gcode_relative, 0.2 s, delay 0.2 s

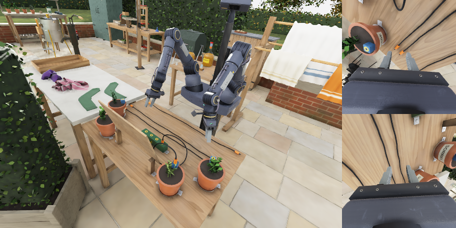R 536 -214 130, 35 -12 -93, 93 -10 36, 40. L 551 296 162, 18 26 -95, -76 -58 -30, 40. Base. Camera 1210 541 759, -64 -51 -57, -66 74 8

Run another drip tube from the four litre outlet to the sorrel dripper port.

T1 G91 G1 X-0.7 Y-36.0 Z-7.7 A-6.5 B1.4 C4.7 S40.3
T2 G91 G1 X2.2 Y3.7 Z-14.5 A4.7 B4.7 C-4.4 S40.2
